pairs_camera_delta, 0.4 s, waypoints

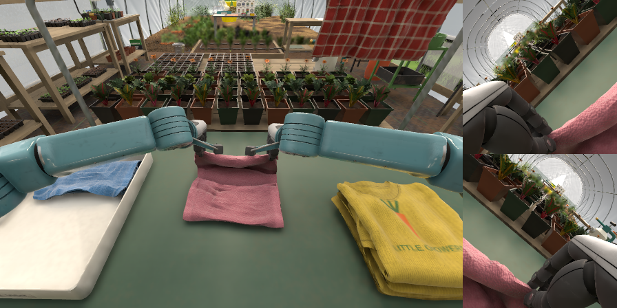R 114 1 561, 0 60 80, 8 -80 60, 0, tips 16 37 124, 21 51 126, 4 50 126. L -89 -10 575, 0 60 80, -6 80 -60, 0, tips 16 -37 124, 21 -52 126, 6 -52 126. Base. Head 0 40. Camera 452, 0 -77 -64

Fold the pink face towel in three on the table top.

R: position x=-4 y=+35 z=-34 rotation rx=+4.0 ry=-0.1 rz=+0.0 thumb thumb_x=+3 thumb_y=+32 thumb_z=-16 index index_x=-3 index_y=-22 index_z=-12 middle middle_x=+1 middle_y=-12 middle_z=-7 | L: position x=-4 y=+33 z=-33 rotation rx=+4.0 ry=+0.4 rz=+0.3 thumb thumb_x=+3 thumb_y=-31 thumb_z=-15 index index_x=-2 index_y=+23 index_z=-11 middle middle_x=-1 middle_y=+14 middle_z=-7 | base forward=+0 left=+0 turn_left=+0.0
